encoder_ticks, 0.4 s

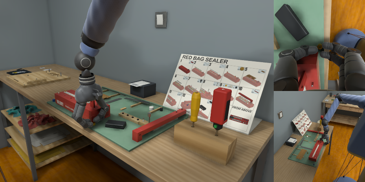R joints 81 37 -125 117 -54 -27 -21, 545 -180 20, 6 1 -100, -99 -8 -6, 8, tips 0 -16 158, 15 17 160, -15 13 159. Torso joints 899. Camera 260 -917 406, 54 79 -30, 82 -57 0
2965,2467,630,3374,1431,1742,1811,8,0,-16,158,15,17,160,-15,13,159,899

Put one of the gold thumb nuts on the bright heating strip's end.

3010,2472,630,3414,1403,1762,1849,7,0,-15,158,15,16,159,-15,13,159,899
